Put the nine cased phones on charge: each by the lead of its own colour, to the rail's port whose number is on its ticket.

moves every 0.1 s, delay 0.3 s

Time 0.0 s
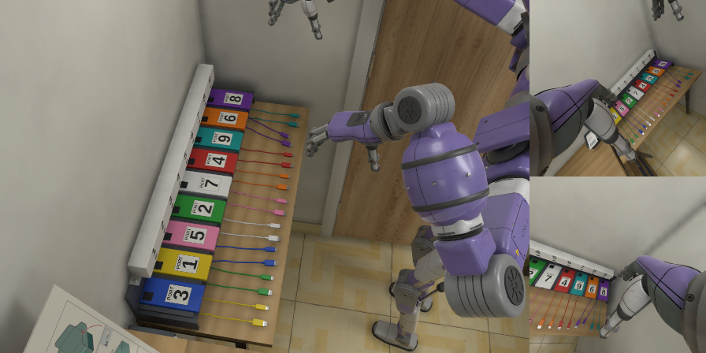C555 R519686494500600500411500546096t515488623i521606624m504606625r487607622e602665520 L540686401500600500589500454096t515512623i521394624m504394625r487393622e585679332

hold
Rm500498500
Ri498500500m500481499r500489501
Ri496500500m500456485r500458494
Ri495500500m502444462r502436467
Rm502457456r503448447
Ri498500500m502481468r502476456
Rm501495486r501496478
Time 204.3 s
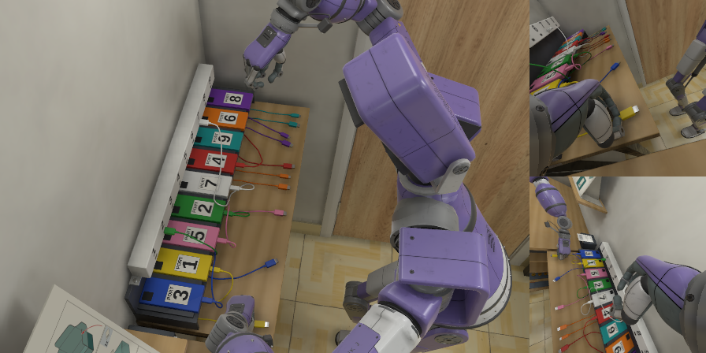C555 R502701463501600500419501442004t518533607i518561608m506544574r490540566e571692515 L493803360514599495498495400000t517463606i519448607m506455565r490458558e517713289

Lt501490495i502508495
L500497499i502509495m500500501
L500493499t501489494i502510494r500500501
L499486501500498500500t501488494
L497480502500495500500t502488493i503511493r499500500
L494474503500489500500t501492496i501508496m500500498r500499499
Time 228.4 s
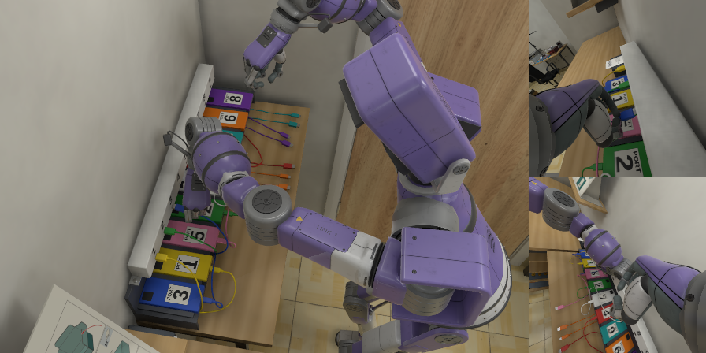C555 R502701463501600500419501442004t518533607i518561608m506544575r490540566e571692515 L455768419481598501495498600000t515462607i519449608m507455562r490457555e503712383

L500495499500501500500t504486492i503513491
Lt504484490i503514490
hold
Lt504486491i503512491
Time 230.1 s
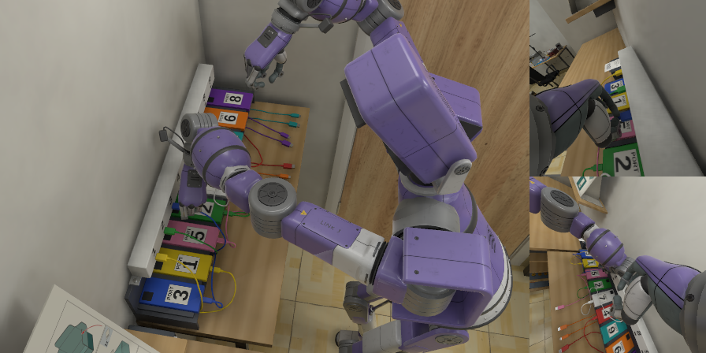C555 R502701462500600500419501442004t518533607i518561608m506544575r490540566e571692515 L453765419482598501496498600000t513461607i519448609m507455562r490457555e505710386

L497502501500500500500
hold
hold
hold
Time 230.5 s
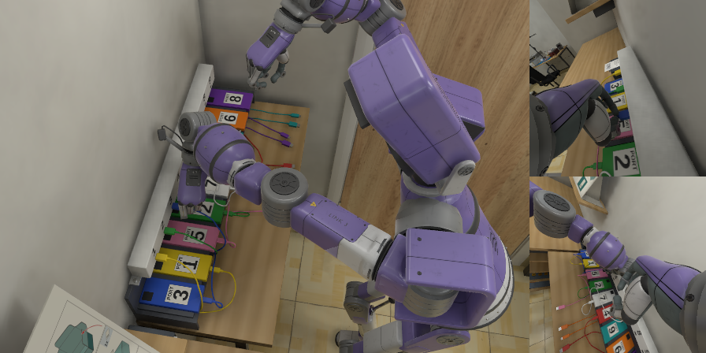C555 R504701462500600501419500442004t518533607i518561608m506544574r490540566e571692515 L452765420482598501495498600000t513458606i518444610m507455562r490457555e510710393

hold
hold
L499502499
L502502499
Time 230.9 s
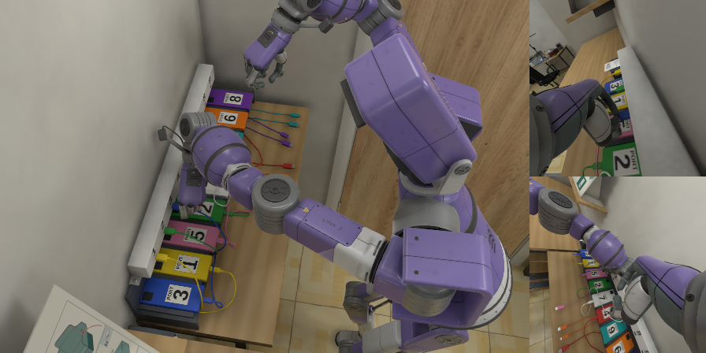C555 R502701463500600500419501442004t518533607i518561608m506544575r490540566e571692515 L452765420482598501495498600000t514460607i519445609m507455562r490457555e507710389

L502502499
hold
hold
R500501500
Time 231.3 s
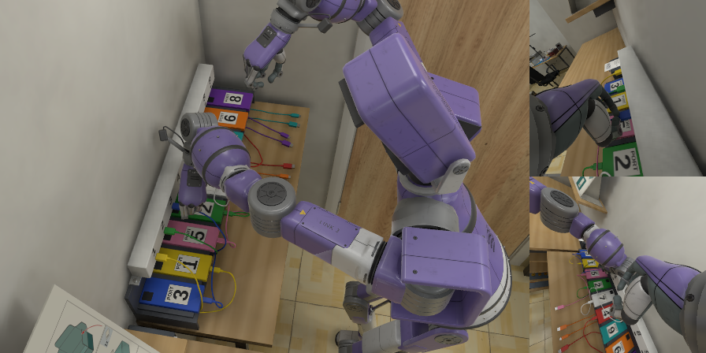C555 R502701463501600500419501442004t518533607i518561608m506544575r490540566e571692515 L453766420482598501496498600000t515461607i519447609m507455562r490457555e505710387

R500505499500499500500 Lt504490493i502510492m499500503r500501503
R500514497500497500500 L501500500t503499497i500500497m499501506r500503506
R500523495500494499500 L501499500t502505499i499492499m500503509r500502506
R500535492499491499500 L501497500t502506500i498491500m500501508r500501506
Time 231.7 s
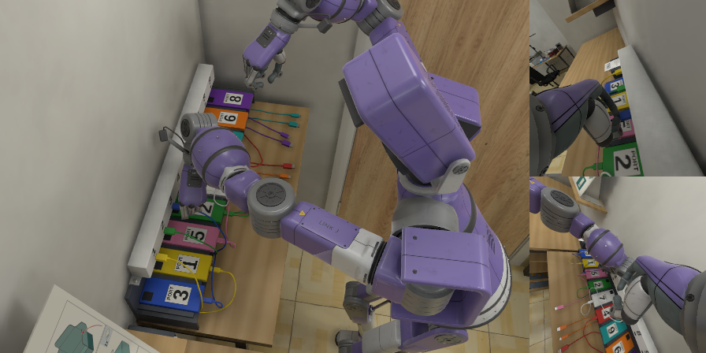C555 R502702463501600500419501442004t518533607i518561608m506544575r490540566e571692515 L453766420482598501496498600000t515461607i519448609m507455562r490457555e505710386

R499543490499490499500 L502494499t501506501i498491501m500500506r500500506
R499549488499489498500 L504490498500502500500t500503500i499497500
R500551488499488498500 L506485496500506500500e488488480
R500551488500488498500 L507482490500512499500i500501500e483483468
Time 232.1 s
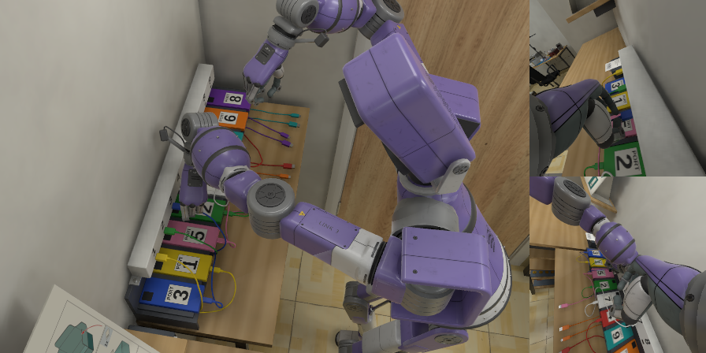C555 R502716459502600500426501433004t518533607i518561608m506544575r490540566e573697516 L454765420482598501495498600004t517467606i518439608m506457573r490459564e504710385

R500550488500488499500 L508481484500517498500e482482459
R499552487500488498500 L509479479500523498500e483476452
R499550488499488498500 L510478477499527498500e488465451
R499551488499488499500 L511478475499530497500e494457452
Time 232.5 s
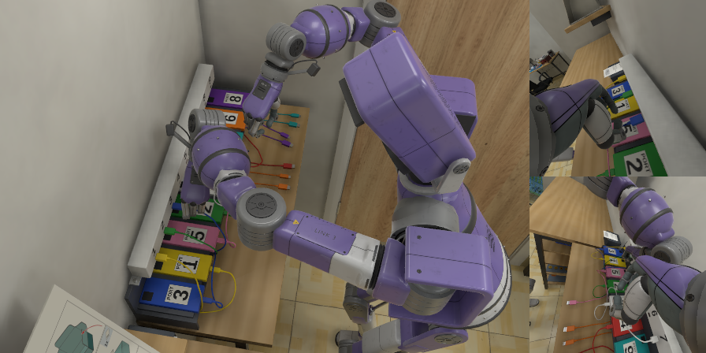C555 R502738454505600500440503420004t518533607i518561608m506544575r490540566e571703516 L457757416483599504512498599005t517468606i518438608m506457574r490459566e498704372

R500551488500487499500 L511478475498531497500e499461452
R500550487500487498500e481516493 L510478475498530497500e505464454
R499551486500487498500e479517491 L510480475498529497500e508470453
R499548487501487499500 L510477474499529498500e511476450
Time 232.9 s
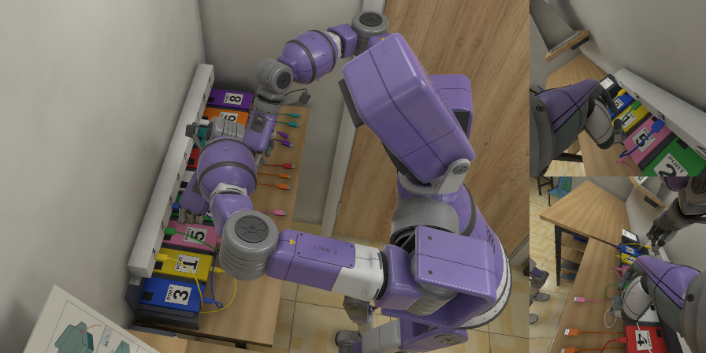C555 R501760449508600500456504410004t518533607i518561608m506544575r490540566e566710514 L461747405488599508553499585005t517468606i518438608m506457574r490459566e494688351

R500547487501487498500 L511477473498530498500
R499542488500489499500 L511476472498530499500
R500539491500492499500 L512477471498530499500
R500528496500495500500 L512475471498530499500
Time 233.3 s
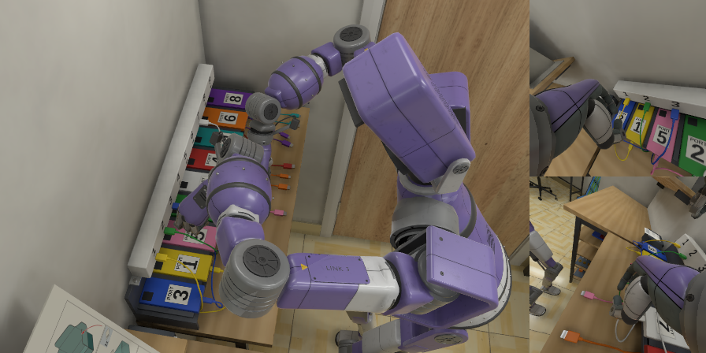C555 R501779444510599502472505404004t518533607i518561608m506544575r490540566e559716511 L465739395494599510581499558005t517468606i518438608m506457574r490459566e497678335

R500518498 L512475471498529499500
R500510500 L512474470498530499500
R500504500 L512474469498530500500
L512475469498530500500
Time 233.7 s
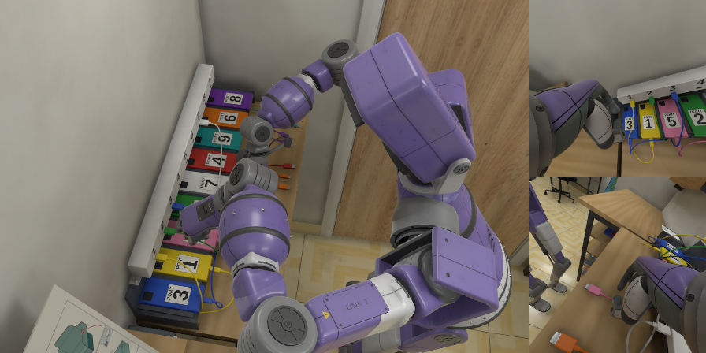C555 R501795441511599503483505402004t518533607i518561608m506544575r490540566e553725506 L471727381500600508599499512005t517468606i518438608m506457574r490459566e509676305

R500500500 L513474469497531500500
L513474469497531501500
L512475470498530501500
L512476471499529501500
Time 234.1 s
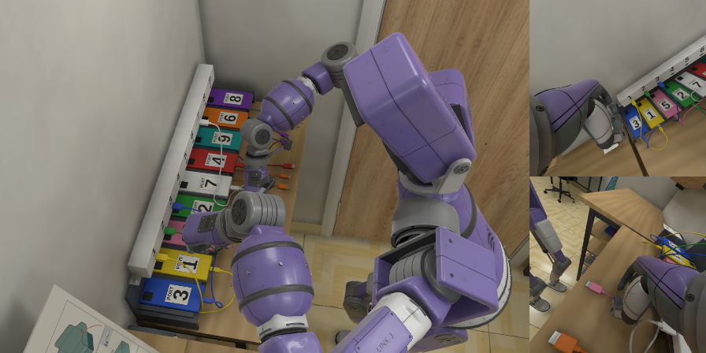C555 R501796441511599503483505402004t518533607i518561608m506544575r490540566e553725505 L476718369502600505596499472005t517468606i518438608m506457574r490459566e519680290

L511478473498527501500
L509481477498523501500
L507486483499517501500
L504492490499511500500
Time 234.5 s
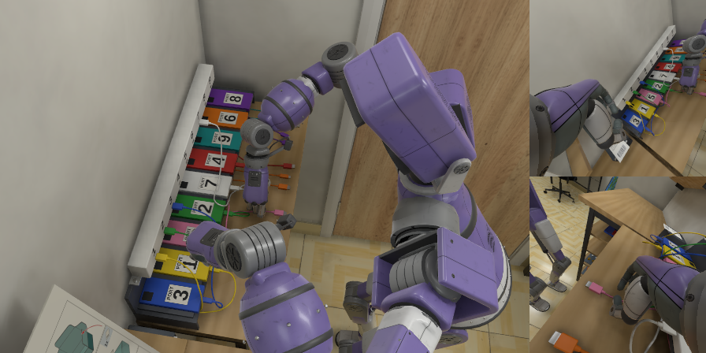C555 R501796441511599503483505402004t518533607i518561608m506544575r490540566e553725505 L481707356501600502575500434005t517468606i518438608m506457574r490459566e531686279

L502496496
L500498499
L500500500500501500500
hold
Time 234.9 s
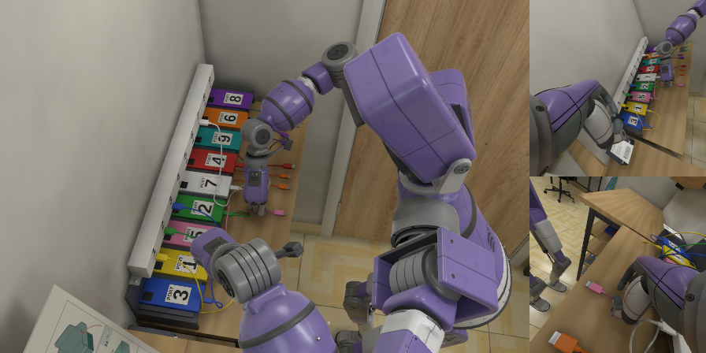C555 R501796441511599503483505402004t518533607i518561608m506544575r490540566e553725505 L484701350500600500559500419005t517468606i518438608m506457574r490459566e535688277

hold
R501501499
R503502499500499499500
R507505498
R509507498500500498500
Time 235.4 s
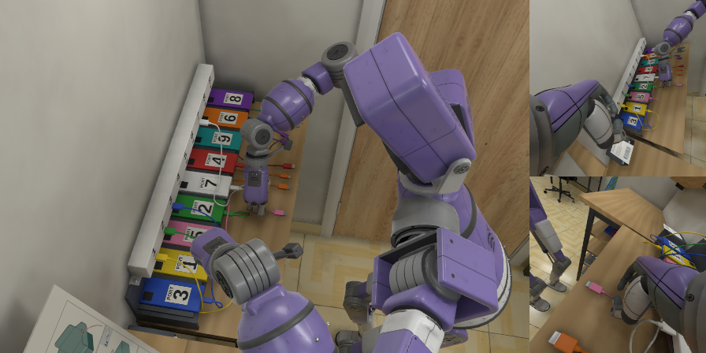C555 R501796441511599503483505402004t518533607i518561608m506544575r490540566e553725505 L484701350500600500558500418005t517468606i518438608m506457574r490459566e535688277

R510508498500500498500
R509509498500499498500
R506510499
R503510500
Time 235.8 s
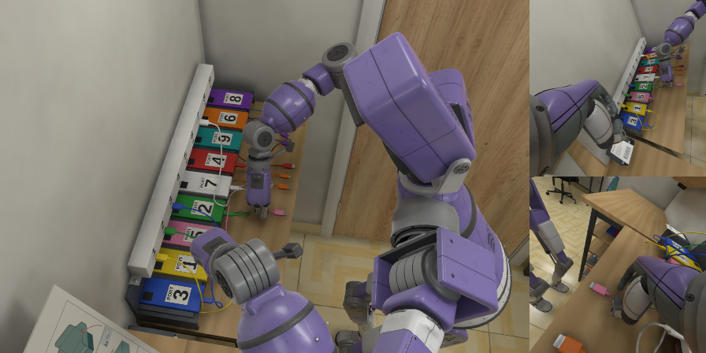C555 R504798440513599503484506401004t518533607i518561608m506544575r490540566e553726505 L484701350500600500558500418005t517468606i518438608m506457574r490459566e535688277

R501507500
R500504500
hold
hold
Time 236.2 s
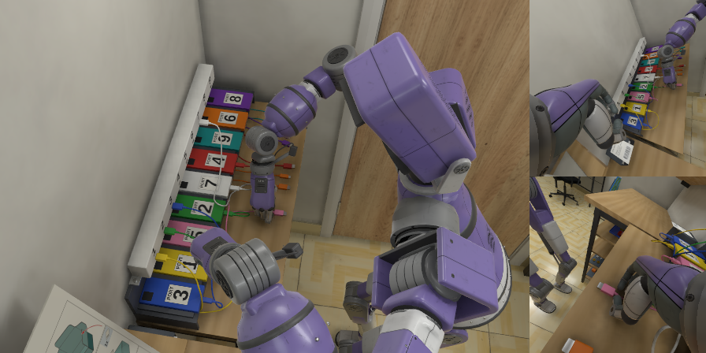C555 R506802439515599504485506401004t518533607i518561608m506544575r490540566e554728505 L484701350500600500558500418005t517468606i518438608m506457574r490459566e535688277

Rt500502499i500498500
Rt500504499i500495500
Rt500504500
Ri501495500
Ri501495500
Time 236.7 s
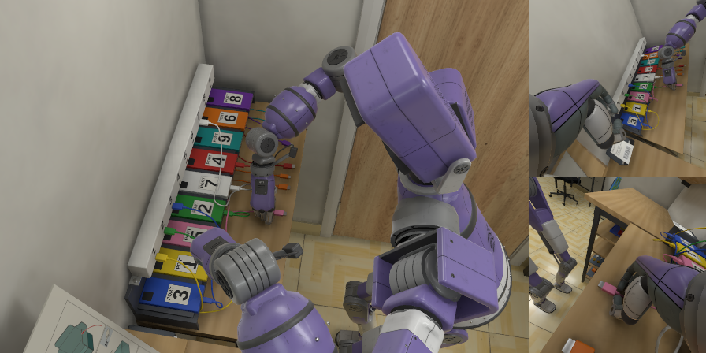C555 R506803439515599504485506401002t518535606i518559608m506544575r490540566e554728505 L484701350500600500558500418005t517468606i518438608m506457574r490459566e535688277

R500501500t500501500i501495500
R500502500t500502500i499500500
Rt500501499i500497499m500500499
Rt500503498i500496498m500500497r500500498
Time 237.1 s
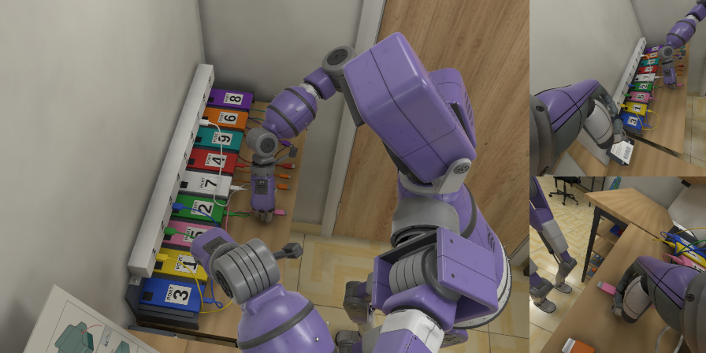C555 R506803439514599504485506401000t518537607i519554608m506544575r490540566e554728505 L484701350500600500558500418005t517468606i518438608m506457574r490459566e535688277

Rr500500497
Rm500500497
R501502500m500500497r500500497
Rm500500497
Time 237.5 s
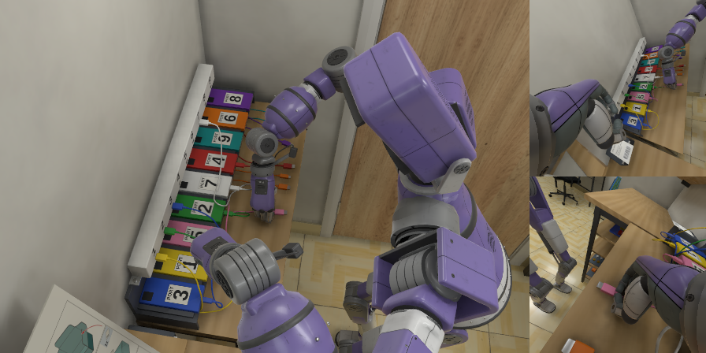C555 R506803439514599503485506401000t517537606i519553607m507544573r490540565e554729505 L484701350500600500558500418005t517468606i518438608m506457574r490459566e535688277

Rm500500497r500501498
hold
hold
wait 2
R500500500
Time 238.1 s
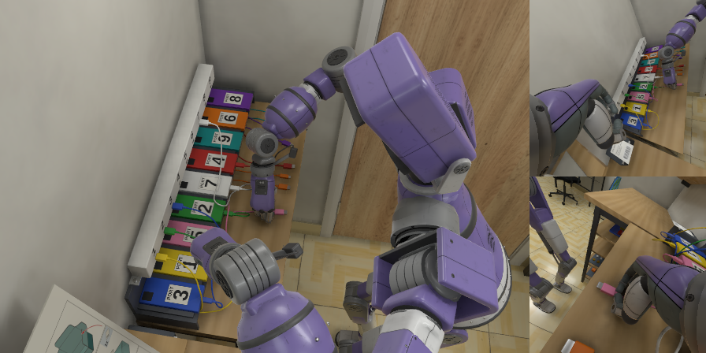C555 R506803439514599503485506401000t517537606i519552607m507544568r490541561e554729505 L484701350500600500558500418005t517468606i518438608m506457574r490459566e535688277

R501499500m500500501
R501496500t501504498
R500490501500501500500m500500502r500500501
R498483501500503500500
R497478501499507500500
R495473502499514500500
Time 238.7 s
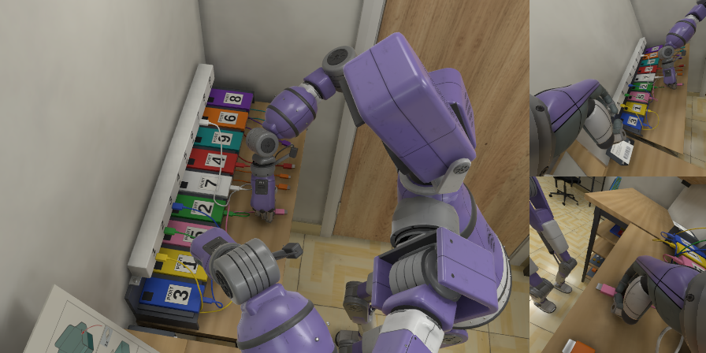C555 R507803439515599504485506401000t517537606i519553607m507544568r490541561e554728505 L484701350500600500558500418005t517468606i518438608m506457574r490459566e535688277

R493469503500520500500t501505498i501496498
R490465505500525500500i501495498m500500499r500500499
R489464505500529500500t501506497i501494497
R489463505499531500500t501507497m500500498
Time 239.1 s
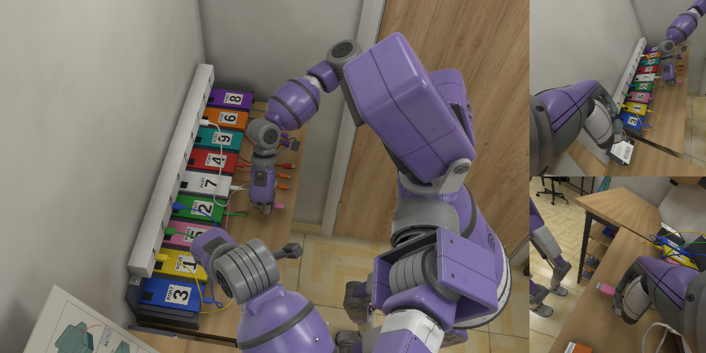C555 R505793440515599501473505404000t518537606i519553607m507544570r490541562e557724508 L484701350500600500558500418005t517468606i518438608m506457574r490459566e535688277

R489464505499531500500t501508496i502493496r500500499
R488466506499532500500e509484506
R489472505500532500500t501509495i501492495m500500499r500501498
R490481505500532500500
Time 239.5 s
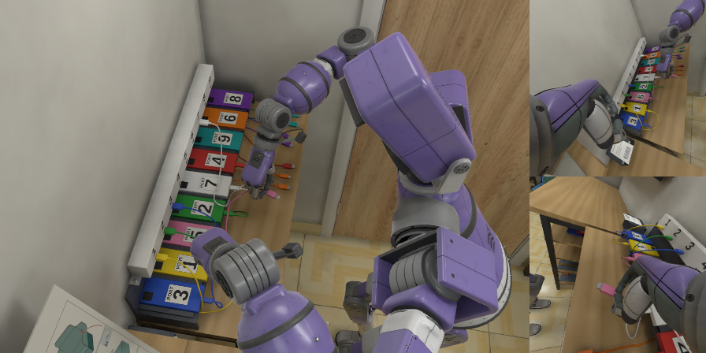C555 R501778442514599495437505422000t518537606i519552608m507544569r490541561e563717512 L484701350500600500558500418005t517468606i518438608m506457574r490459566e535688277

R489488505499532500500t502510495i498492495m500500498
R489494505499532500500
R489498504500532500500t502511494i499491494r500500499
R489501504500531500500i502489494
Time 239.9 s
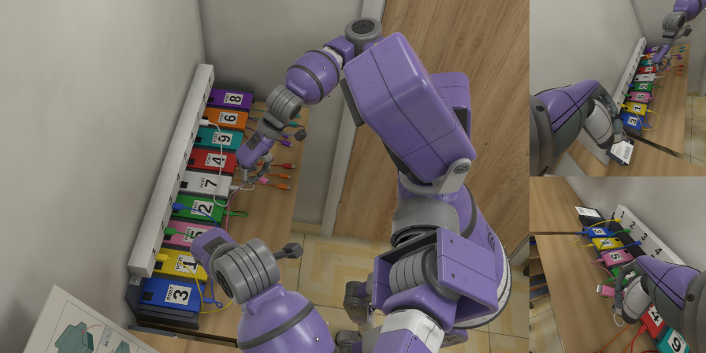C555 R496766444509599490409504459000t517538606i523551608m507544567r490542559e565713514 L484701350500600500558500418005t517468606i518438608m506457574r490459566e535688277

R489501504500531500500t502512493i502489493m500501499e480505491
R489500504500532500500
R489499504500532501500t502514492i502488491m500501499r500501499
R489501504501531500500
